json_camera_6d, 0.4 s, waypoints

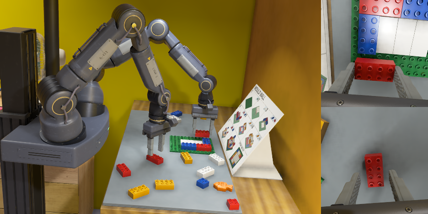R -19 169 1407, -6 95 31, -67 19 -71, 48. L 189 111 1622, -7 95 32, -100 -7 -1, 63. Base. Camera 666, 7 -95 -32
{"right": {"position": [-0.019, 0.169, 1.407], "rotation": [0.737, 0.256, -0.626, -0.673, 0.191, -0.714], "gripper": 0.048}, "left": {"position": [0.189, 0.111, 1.622], "rotation": [-0.018, 0.317, -0.948, -0.997, -0.071, -0.005], "gripper": 0.063}, "base": [0.000, 0.000, 0.000]}

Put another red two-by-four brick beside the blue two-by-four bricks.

{"right": {"position": [-0.019, 0.169, 1.407], "rotation": [0.737, 0.256, -0.626, -0.673, 0.191, -0.715], "gripper": 0.048}, "left": {"position": [0.187, 0.127, 1.622], "rotation": [-0.017, 0.317, -0.948, -0.997, -0.071, -0.006], "gripper": 0.051}, "base": [0.000, 0.000, 0.000]}
